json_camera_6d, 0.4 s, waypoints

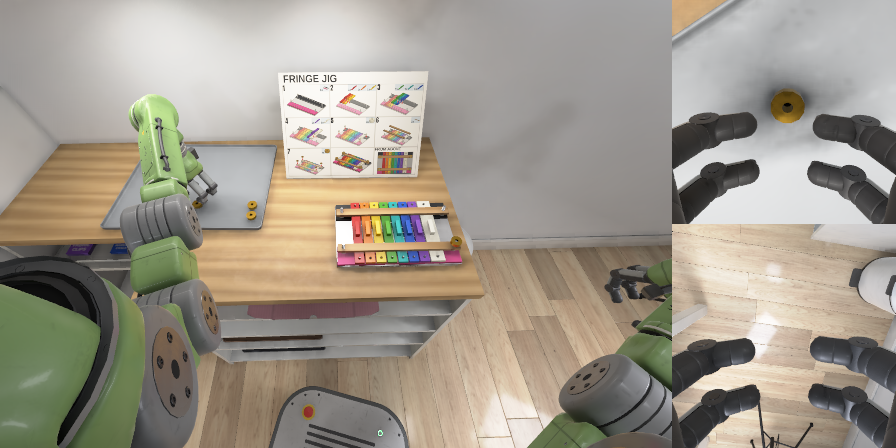R 563 167 546, 0 60 80, -20 -79 58, 34, tips 18 -25 130, 18 24 130, -18 24 130, -18 -25 131. L -396 -85 828, 0 59 81, -87 -40 30, 35, tips 18 25 130, 18 -25 131, -18 -25 131, -18 25 130. Base. Camera 657, 0 -59 -81
{"right": {"position": [0.563, 0.167, 0.546], "rotation": [-0.980, 0.160, -0.117, -0.198, -0.787, 0.585], "gripper": 0.034, "thumb": [0.018, -0.025, 0.130], "index": [0.018, 0.024, 0.130], "middle": [-0.018, 0.024, 0.130], "ring": [-0.018, -0.025, 0.131]}, "left": {"position": [-0.396, -0.085, 0.828], "rotation": [-0.495, 0.702, -0.513, -0.869, -0.397, 0.296], "gripper": 0.035, "thumb": [0.018, 0.025, 0.130], "index": [0.018, -0.025, 0.131], "middle": [-0.018, -0.025, 0.131], "ring": [-0.018, 0.025, 0.130]}, "base": [0.000, 0.000, 0.000]}

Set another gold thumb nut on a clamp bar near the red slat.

{"right": {"position": [0.563, 0.167, 0.546], "rotation": [-0.980, 0.161, -0.116, -0.198, -0.786, 0.586], "gripper": 0.034, "thumb": [0.018, -0.025, 0.130], "index": [0.018, 0.025, 0.131], "middle": [-0.018, 0.025, 0.131], "ring": [-0.018, -0.025, 0.131]}, "left": {"position": [-0.397, -0.064, 0.859], "rotation": [-0.495, 0.702, -0.513, -0.869, -0.396, 0.296], "gripper": 0.035, "thumb": [0.018, 0.026, 0.131], "index": [0.018, -0.025, 0.131], "middle": [-0.018, -0.024, 0.130], "ring": [-0.018, 0.025, 0.131]}, "base": [0.000, 0.000, 0.000]}
